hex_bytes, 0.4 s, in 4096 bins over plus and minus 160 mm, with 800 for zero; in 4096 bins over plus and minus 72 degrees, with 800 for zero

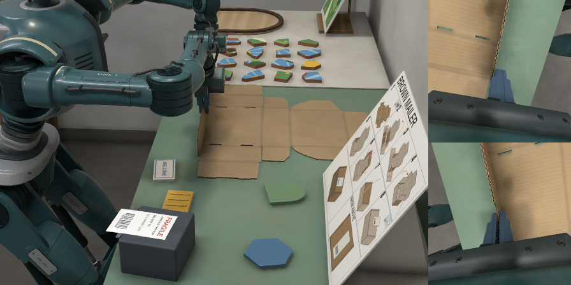R -33 755 1601, 3 95 32, 100 -1 -8, 3. L -30 755 1794, -2 96 -27, -100 1 9, 0. Base. Camera 814, 0 47 88, 100 1 0

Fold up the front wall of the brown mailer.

800800800800800800FFF8C256985F7D68047F7FF0800800800
